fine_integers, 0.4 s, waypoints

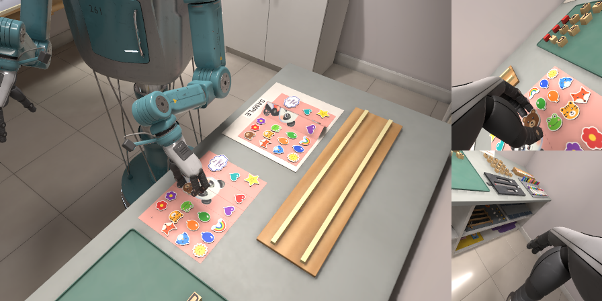R 457 -121 171, 0 0 -100, 100 0 0, 96, tips 15 -12 123, 21 106 124, 4 106 125. L 438 344 70, 0 0 -100, -31 -95 0, 29, tips 16 -24 124, 21 -67 125, 4 -68 125. Base. Camera 915 604 781, -65 -22 -73, -32 95 0
45654,-12119,17099,22204,22209,-16,9600,1501,-1199,12308,2122,10562,12426,403,10632,12533,43838,34448,6974,-31015,4963,7,2851,1613,-2377,12432,2079,-6695,12532,418,-6762,12493,0,0,0

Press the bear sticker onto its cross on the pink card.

45669,-12123,17085,22209,22221,-9,9600,1500,-1198,12309,2123,10560,12426,402,10630,12534,50914,27712,2581,-31040,5071,-51,1359,1609,-3000,12325,2141,-6311,12460,420,-6578,12450,8,4,-1
